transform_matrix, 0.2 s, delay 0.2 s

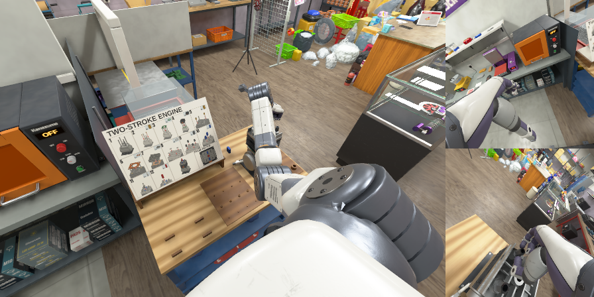R 470 -682 242, 0 1 -100, -3 -100 -1, 10, tips 18 29 107, 18 65 108, 6 43 71, -10 41 61, -22 39 56. L 395 467 515, 0 -17 -98, -100 -1 0, 96, tips 15 12 123, 21 -106 124, 4 -106 125, -13 -107 122, -28 -104 102. Base. Head -44 47. Camera 107 -55 817, 49 -48 -73, -70 -72 0
right matrix: 0.999 -0.035 -0.005 0.470 -0.035 -0.999 0.005 -0.682 -0.005 -0.005 -1.000 0.242; gripper: 0.010; thumb: 0.018 0.029 0.107; index: 0.018 0.065 0.108; middle: 0.006 0.043 0.071; ring: -0.010 0.041 0.061; little: -0.022 0.039 0.056
left matrix: 0.005 -1.000 0.002 0.395 -0.985 -0.006 -0.174 0.467 0.174 -0.001 -0.985 0.515; gripper: 0.096; thumb: 0.015 0.012 0.123; index: 0.021 -0.106 0.124; middle: 0.004 -0.106 0.125; ring: -0.013 -0.107 0.122; little: -0.028 -0.104 0.102
base: 0.000 0.000 0.000
head: -0.770 0.819

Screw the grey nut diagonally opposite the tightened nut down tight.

right matrix: 0.655 0.756 0.003 0.472 0.756 -0.655 0.007 -0.684 0.007 -0.003 -1.000 0.242; thumb: 0.018 0.029 0.106; middle: 0.006 0.044 0.073; ring: -0.010 0.040 0.066; little: -0.022 0.039 0.060
left matrix: 0.005 -1.000 0.002 0.395 -0.985 -0.006 -0.173 0.466 0.173 -0.001 -0.985 0.514
